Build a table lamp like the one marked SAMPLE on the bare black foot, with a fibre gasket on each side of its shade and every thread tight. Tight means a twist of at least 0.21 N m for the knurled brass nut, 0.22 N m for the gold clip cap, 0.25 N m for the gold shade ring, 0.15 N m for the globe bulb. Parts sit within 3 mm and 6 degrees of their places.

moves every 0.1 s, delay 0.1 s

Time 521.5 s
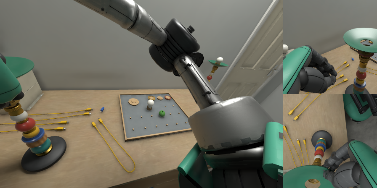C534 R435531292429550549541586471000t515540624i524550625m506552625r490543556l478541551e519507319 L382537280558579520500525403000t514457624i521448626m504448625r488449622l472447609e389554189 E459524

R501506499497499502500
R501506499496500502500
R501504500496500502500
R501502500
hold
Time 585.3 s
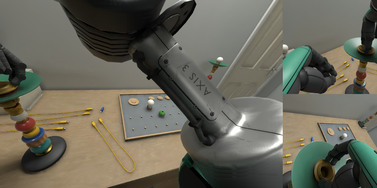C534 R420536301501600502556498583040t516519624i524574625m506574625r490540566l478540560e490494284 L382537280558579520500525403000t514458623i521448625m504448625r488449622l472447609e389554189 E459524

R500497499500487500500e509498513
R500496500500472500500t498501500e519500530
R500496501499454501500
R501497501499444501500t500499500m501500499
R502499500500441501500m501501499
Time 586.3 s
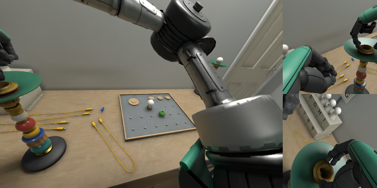C534 R420535300499600502420498560040t515519624i524574625m506574625r490540566l478540560e520499315 L382537280558579520500525403000t514458623i521448625m504448625r488449622l472447609e389554189 E459524

R500500501498441500500e505534517
R499500501498443500500
R499499500498443500500
R499500500498442500500
R499500500498440500500e457513483
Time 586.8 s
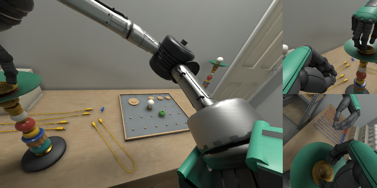C534 R421535301499600500414499450040t515519624i524574625m506574625r490540566l478540560e515518321 L382537280558579520500525403000t514458623i521448625m504448625r488449622l472447609e389554189 E459524

R499502499499446500500e456500476
R499505499499462500500
R500506499499482499500
R501506499500502499500
R501502500501523499500
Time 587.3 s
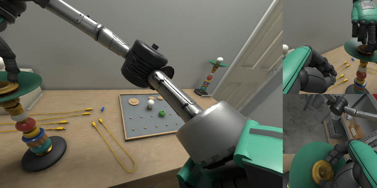C534 R421537301499600498464498407040t515519624i524574625m506574625r490540566l478540560e502519314 L382537279558579520500525403000t514458623i521448625m504448625r488449622l472447609e389554189 E459524

R501501500500544499500t500501500
R501502500500556500500
R501502500500559501500t501502500e543486515
R500503499500558500500
R500503499500558500500m499499501e520469496
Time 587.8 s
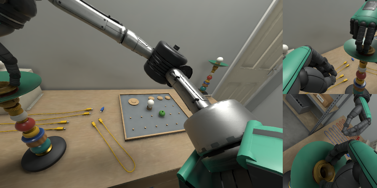C534 R420537301498600500406498467041t514519624i524574625m507575625r490540566l478540560e522514323 L382537280558579520500525403000t514458623i521448625m504448625r488449622l472447609e389554189 E459524

R500504500500559500500
R500504501500560500500
R500504501500561499500m500498501e479466474
R499504500501561499500e468469467
R500504500501561499500m500497500e460475462
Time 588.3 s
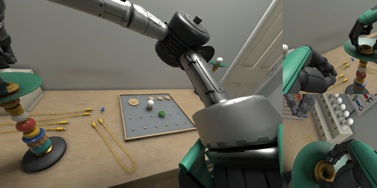C534 R420537301498600500426498567041t515519624i524574625m506576625r490541566l478540560e517497313 L382537280558579520500525403000t514458623i521448625m504448625r488449622l472447609e389554189 E459524

R500504500501561499500e456482458
R500504500500562499500m500497500e453493457
R500503499500561499500e450512463
R500504499500556498500m500498501e455515463
R500504499500542498500e469504462
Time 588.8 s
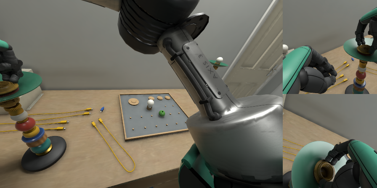C534 R420537301499600501517499599040t515519624i524574625m507574625r490541566l478540560e499494296 L382537280558579520500525403000t514458623i521448625m504448625r488449622l472447609e389554189 E459524

R500504499501526499500t501502501e482498469
R500504499500512500500e492499484
Rm499499500
hold
Rt500501500
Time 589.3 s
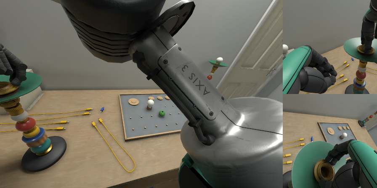C534 R420537301500600501557499582039t515519625i524574625m507574626r490541566l478540560e490495284 L382537280558579520500525403000t514458623i521448625m504448625r488449622l472447609e389554189 E459524

R500503499500498500500
R500498499500490499500t500501499e506499509
R500495499500477499500e514498521
R500495500500460500500e528496535
R501496500500447501500t499499500m500501500e540491540
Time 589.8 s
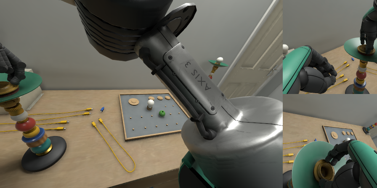C534 R420536301501600501542499591038t516520624i524574625m506573626r490541566l478540560e493494288 L382537280558579520500525403000t514458623i521448625m504448625r488449622l472447609e389554189 E459524

R502498500500441501500e546494541
R502498500500440500500
R501500500499440500500m501500500
R500500500499440500500
R500500500499440500500
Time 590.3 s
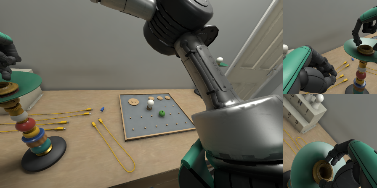C534 R420535301499600502442498582040t515520624i524574625m506574626r490541566l478540560e515495310 L382537280558579521500525403000t514458623i521448625m504448625r488449622l472447609e389554189 E459524

R500499500499440500500e522532526
R500499501498441500500
R500499501498442500500
R499500501498442500500
R499499500499442500500e471522496
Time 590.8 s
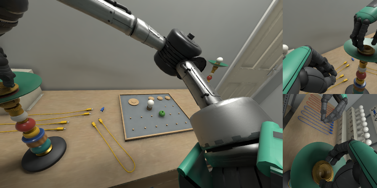C534 R421535301499600501403499477040t515519624i524574625m507574626r490541566l478540560e520515323 L382537280558579520500525403000t514458623i521448625m504448625r488449622l472447609e389554189 E459524

R499499500499441500500
R499500499498443500500e455506478
R499505499498455500500
R499507500499473500500
R500505500500495499500
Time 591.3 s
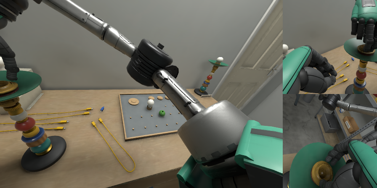C534 R421535301498600499456498410040t515519624i524574625m507574626r490541566l478540560e504518315 L382537279558579520500525403000t514458623i521448625m504448625r488449622l472447609e389554189 E459524

R502503499500514499500
R502501499500536499500
R501501500500552500500
R501501500500558500500t501501500e547488518
R500502499500559500500
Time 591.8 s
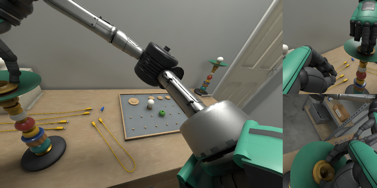C534 R421537301499600499420498441040t514519624i524574625m507574625r490541566l478540560e518517322 L382536279558579520500525403000t514458623i521448625m504448625r488449622l472447609e389554189 E459524

R500503499500559500500m499501500
R500503500500558500500m499501500e514467492
R500503501501559500500
R500503501501560500500
R499503501501561500500e472470471
